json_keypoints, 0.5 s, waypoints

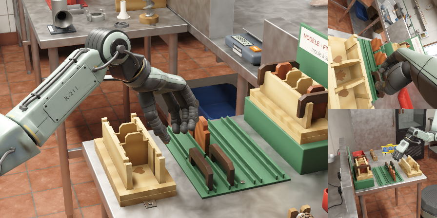R 621 200 107, 21 -30 -93, 83 56 0, 30, tips 20 31 149, 28 80 150, 5 81 149, -16 81 145. Base. Camera 237 -780 694, 31 84 -45, 94 -35 0
{"arm": {"points": [596.6, 235.6, 218.6, 600.6, 185.7, 106.7, 641.9, 213.9, 106.7], "thumb": [19.8, 31.3, 148.6], "index": [27.8, 80.1, 149.9], "middle": [5.5, 80.5, 149.5], "ring": [-16.1, 81.3, 145.4]}, "base": [0.0, 0.0, 0.000]}

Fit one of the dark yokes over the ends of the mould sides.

{"arm": {"points": [674.0, 209.2, 190.0, 647.2, 159.1, 81.4, 697.1, 157.8, 81.1], "thumb": [19.9, 30.9, 148.6], "index": [27.8, 79.7, 150.0], "middle": [5.5, 80.1, 149.6]}}
